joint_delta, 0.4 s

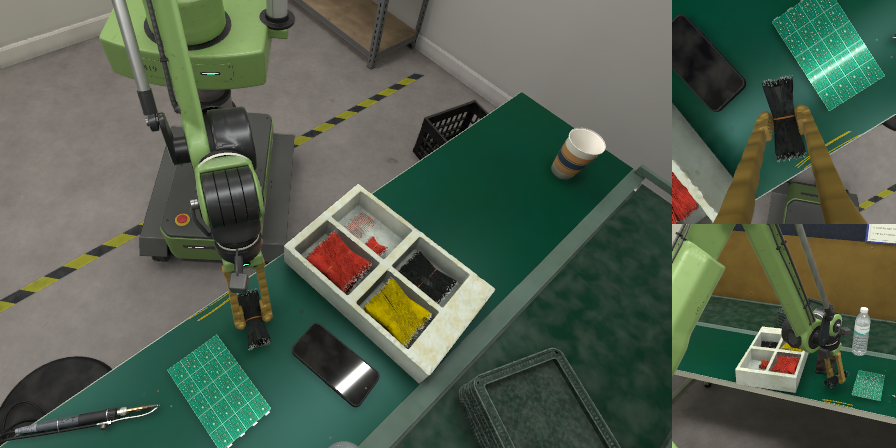R joints -18 40 150 -1 70 -2, 740 226 53, 31 9 -95, 34 -94 2, 29. Torso joints 169. Camera 1010 305 781, -54 8 -84, -1 100 10

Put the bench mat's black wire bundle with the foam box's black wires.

R500453455500497500494
